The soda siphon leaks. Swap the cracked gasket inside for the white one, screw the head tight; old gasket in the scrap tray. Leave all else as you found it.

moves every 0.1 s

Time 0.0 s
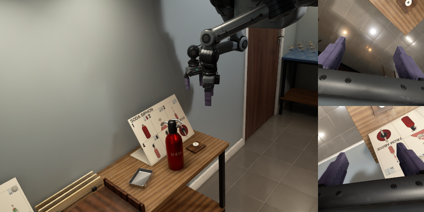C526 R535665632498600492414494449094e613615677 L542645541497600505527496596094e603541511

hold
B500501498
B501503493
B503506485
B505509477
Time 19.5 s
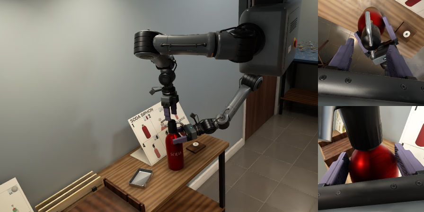C526 R492704561403509479479500598087e613652606 L495673562500600499555500583063e479563502

L500499500501550500500e500498498
L500500499500550500500
L500500500500550500500e500502500
L500500501500550500500
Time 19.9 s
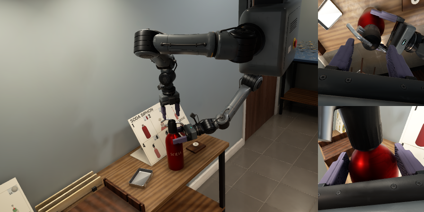C526 R492704561403509479479500598087e613653606 L495673562500600500598500521063e480562502

L500500499500550500500
L500500500500551500500e499502497
L499500500500551500500
L500500500500550500500
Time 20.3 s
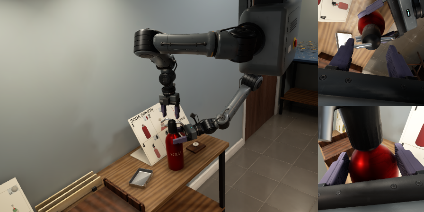C526 R492704561403509479479500598087e613652606 L495673561499600500584501446063e479562502

L500500500500550500500e501497502
L500500500500550500500e499507496
L500500500500550499500
L499502500500548500500
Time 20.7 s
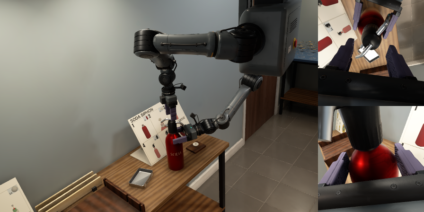C526 R492704561403509479479500598087e613652606 L495673561500600500523500403063e479562502

L500511500500538500500
L500522499500526500500
L501533500500519500500
L501539500500517500500e505507527
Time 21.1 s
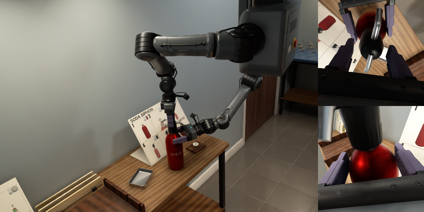C526 R492704561403509479479500598087e613652606 L496685561500600500483500401063e480566506

L501533500500512500500e508495533
L499522500500506500500e508493528
L499511500500502500500e504497513
L499503500e501499503
